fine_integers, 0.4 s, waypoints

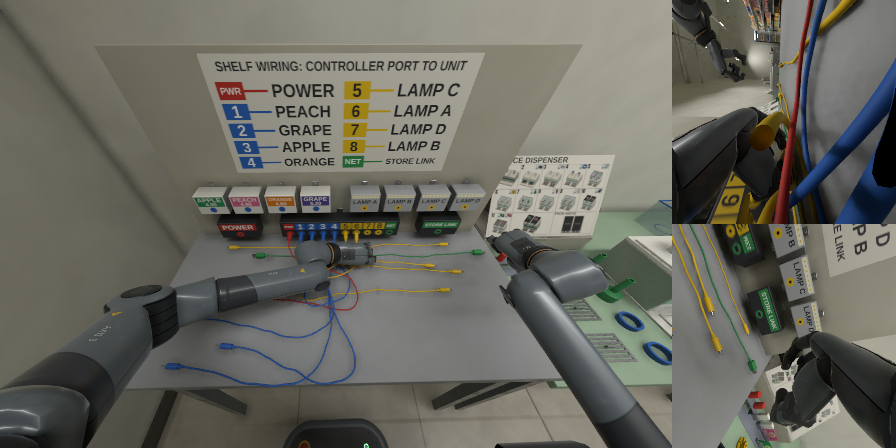R 480 -464 142, 26 -53 -81, 96 22 17, 16, tips 17 24 107, 26 68 109, 6 44 75, -13 41 67. L 606 -105 11, 69 -36 -63, 28 93 -23, 3, tips 16 -32 108, 25 -61 109, 6 -44 75, -13 -40 67. Base. Camera 131 -2 617, 71 -2 -70, -3 -100 0
48021,-46449,14173,16416,19408,-3272,1558,1724,2383,10737,2591,6830,10895,560,4351,7468,-1313,4056,6677,60626,-10525,1150,2055,22703,-4087,316,1591,-3246,10751,2518,-6056,10889,560,-4367,7451,-1311,-4031,6671,0,0,0

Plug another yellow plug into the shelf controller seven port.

48074,-46467,14124,16419,19412,-3272,1572,1686,2297,10779,2597,6834,10892,560,4352,7479,-1315,4056,6687,60567,-10655,1049,2037,22717,-4146,0,1697,-3794,10757,2505,-6024,10915,560,-4419,7402,-1328,-4016,6714,-3,0,-3
